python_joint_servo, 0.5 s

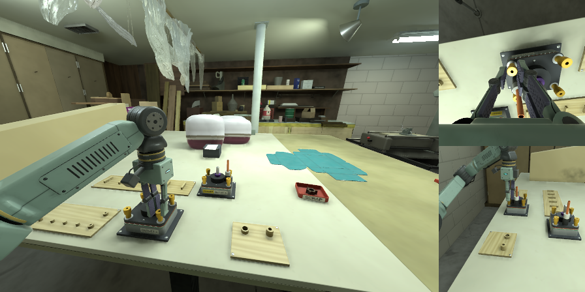R joints -54 111 57 100 60 116 160, 630 -6 93, 0 0 -100, 63 77 0, 21. Torso joints 601. Base. Camera 243 -35 378, 89 -36 -28, -37 -93 0
arm.servo_j([-0.949, 1.941, 0.998, 1.752, 1.054, 2.019, 2.795])
arm.gripper.move(0.021)
torso.move(0.601)
base.move(0.000, 0.000, 0.000)

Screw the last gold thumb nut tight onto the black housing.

arm.servo_j([-1.034, 2.075, 1.087, 1.749, 0.957, 1.892, 2.162])
arm.gripper.move(0.022)
torso.move(0.600)
